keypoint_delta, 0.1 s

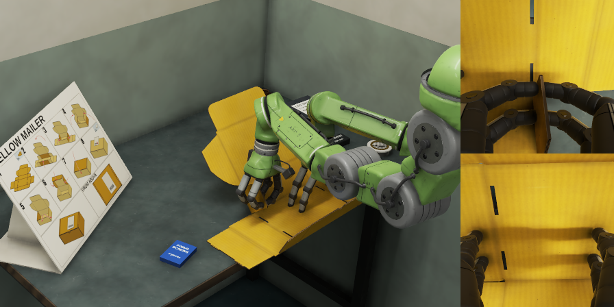R 257 1061 1625, 0 100 0, -71 0 -70, 126, tips 19 -74 147, 18 74 147, -18 74 147, -18 -74 147. L 102 1039 1532, -8 99 -11, -71 -13 -69, 0, tips 18 9 128, 18 -6 128, -18 -7 129, -18 8 128. Base. Camera 1876, 2 50 86, 100 -3 0

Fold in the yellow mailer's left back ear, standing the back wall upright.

R502510499493501493506500505t499505501i500494502m500497501r500504502 L509507491496499501496500501t500489492i500519487m500519486r500480487
